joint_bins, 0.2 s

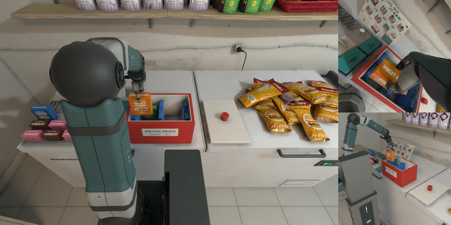R joints 89 13 110 35 1, 84 -489 328, 1 26 -97, 0 -97 -26, 24, tips 14 20 124, 14 74 125, 6 45 63. Torso joints 755. Base. Head -90 48. Camera -62 94 865, 0 -67 -74, -100 0 0

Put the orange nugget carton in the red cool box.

128 128 128 128 128 25 128 128 128 128 128 128 128 128 128 128 120 128 128 128 128
